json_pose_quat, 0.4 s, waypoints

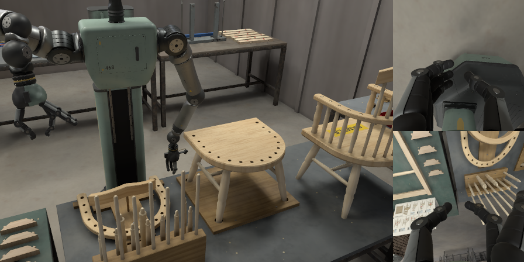R 528 -323 1052, 25 8 -96, -1 100 8, 24, tips 0 -22 145, 23 103 129, 0 20 147, -23 103 129. L -141 294 322, 0 -2 -100, 100 1 0, 20, tips 0 20 145, 23 -18 146, 0 -18 146, -23 -18 146. Base. Camera 1531 -208 1566, -82 32 -48, 35 94 3
{"right": {"position": [0.528, -0.323, 1.052], "rotation": [0.127, 0.000, 0.991, 0.043], "gripper": 0.024, "thumb": [0.000, -0.022, 0.145], "index": [0.023, 0.103, 0.129], "middle": [0.000, 0.020, 0.147], "ring": [-0.023, 0.103, 0.129]}, "left": {"position": [-0.141, 0.294, 0.322], "rotation": [0.009, 0.702, 0.712, -0.007], "gripper": 0.020, "thumb": [0.000, 0.020, 0.145], "index": [0.023, -0.018, 0.146], "middle": [0.000, -0.018, 0.146], "ring": [-0.023, -0.018, 0.146]}, "base": [0.000, 0.000, 0.000]}

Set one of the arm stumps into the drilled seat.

{"right": {"position": [0.526, -0.326, 1.052], "gripper": 0.025, "index": [0.023, 0.102, 0.128], "ring": [-0.023, 0.103, 0.130]}, "left": {"position": [-0.141, 0.294, 0.323], "rotation": [0.008, 0.702, 0.712, -0.006], "index": [0.023, -0.019, 0.147], "middle": [0.000, -0.019, 0.147], "ring": [-0.023, -0.019, 0.147]}, "base": [0.010, 0.019, 0.014]}
